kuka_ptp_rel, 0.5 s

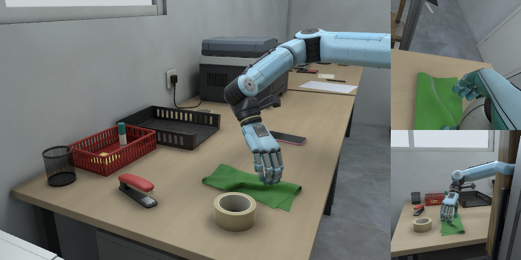R joints 27 88 76 104 -53 63 -78, 636 193 54, -2 2 -100, -78 62 3, 60, tips 15 9 125, 21 84 126, 4 84 125, -13 85 121, -28 87 109. Torso joints 636. Camera 422 1000 483, 44 -83 -35, -89 -46 -2

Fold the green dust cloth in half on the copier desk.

PTP_REL {A1 -2.33, A2 2.46, A3 -0.64, A4 -5.57, A5 -0.52, A6 3.19, A7 -5.10}
GRIP(75.1)
SET_thumb({thumb_x 0.0, thumb_y -6.8, thumb_z 0.0})
SET_index({index_x 0.0, index_y 7.9, index_z 0.0})
SET_middle({middle_x 0.0, middle_y 8.1, middle_z 0.0})
SET_ring({ring_x 0.0, ring_y 8.0, ring_z 0.0})
SET_little({little_x -0.1, little_y 6.9, little_z -1.0})
